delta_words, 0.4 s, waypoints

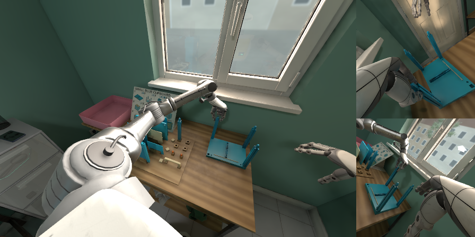R 515 437 243, -11 91 41, -23 -42 88, 104, tips 9 -10 133, 25 112 135, 6 113 135, -11 113 131. L 253 496 589, 3 100 -1, -93 4 36, 5, tips 16 -35 134, 17 -65 135, 7 -48 68, -12 -47 60. Base. Head 42 39. Camera 701, 0 64 77, 100 0 0

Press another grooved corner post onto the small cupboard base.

R right 0t500500500i500500500m500500500r500500500 L left 1 down 16 near 1 tipaway 0 close 5t503479493i502518493m500500500r500500500
